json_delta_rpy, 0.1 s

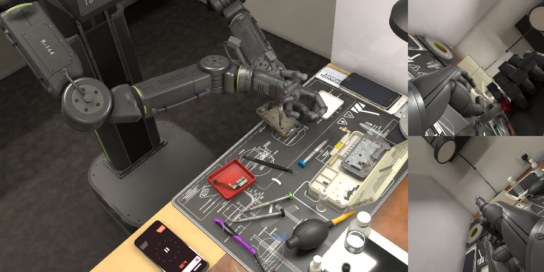R 552 168 166, 40 92 -3, 92 -40 1, 0, tips 46 84 66, 19 39 47, 4 37 44, -10 35 39, -24 38 54. L 593 119 88, 57 -82 0, -82 -57 0, 13, tips 14 -22 91, 14 -57 92, 5 -37 62, -8 -34 55, -18 -32 50. Base. Camera 937 -415 763, -53 39 -75, 69 72 -11

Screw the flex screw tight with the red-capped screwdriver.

{}
